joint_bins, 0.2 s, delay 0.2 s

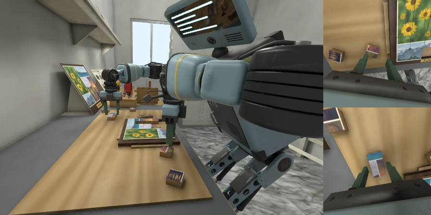R joints 128 23 -103 64 -79 83 -49, 645 -184 44, 0 0 -100, -100 2 0, 52. L joints 127 51 -91 133 94 -90 60, 383 195 67, 0 1 -100, -36 -93 -1, 51. Torso joints 341. Base. Camera 488 651 291, -15 -96 -25, -99 14 4

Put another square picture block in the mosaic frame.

128 128 128 128 128 128 128 120 128 128 128 128 128 128 128 119 128 128 128 128
